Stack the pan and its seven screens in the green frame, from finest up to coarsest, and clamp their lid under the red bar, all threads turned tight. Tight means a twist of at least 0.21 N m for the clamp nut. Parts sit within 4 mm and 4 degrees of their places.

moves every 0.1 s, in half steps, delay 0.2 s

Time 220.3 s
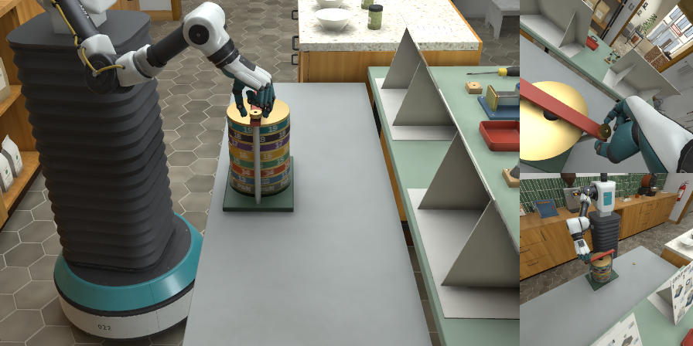C532 R492649557499600498600501499020t516522624i515571625m506543573r490540562l478540557e406637590

R498494501502404499500t499505500i500495500
R498496504502422499500
R498496504502436499500t500504500i500495500
R498494504500442500500t500504499i500495499
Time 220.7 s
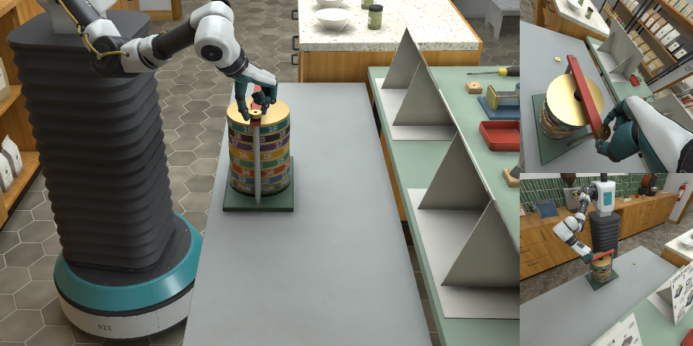C532 R493649556500600499577500564015t515525624i515568625m506543574r490540566l479539559e413624584

R498494504500472500500t502517495i503483495m500501498r500500498l500500498
R498494504498514501500t502524492i504476491m500500497r500500497
R495496503498548501500t501518495i502484495m500500497l501500497
R495494503500560500500t501513497i501489497m500500497r500500497
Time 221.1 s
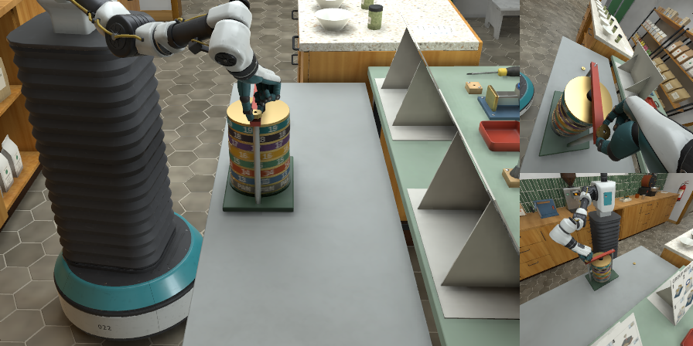C532 R493649556501600500556500583012t515528624i516565625m506544573r490540565l479539558e423612586

R496494505500572500500t502512497i501490497m500500497r500500497l501501498
R498496504500590500500t503514496i501487496m500500497r500500497l500500498
R498496504500608500500t504515495i502485495m500500497r500500497l500500498
R498496504499618498500t504517495i502483495m500500497l500500498
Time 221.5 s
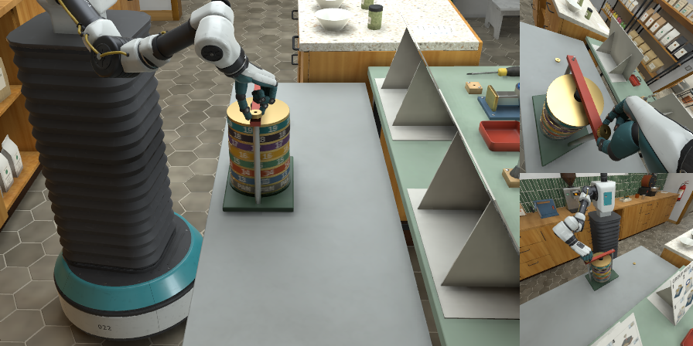C532 R492649556500600499581501559011t514528624i516565625m506544569r490540561l479540556e413624584

R498496504499622498500t503517495i503481494m500500497r500501497l500501498
R498494504500622500500t503520493i503478492m500500497l500501498
R499496503500622500500t503519494m500501498l500501498
R498496504498622501500t503518494i503479492m500501498r499501499
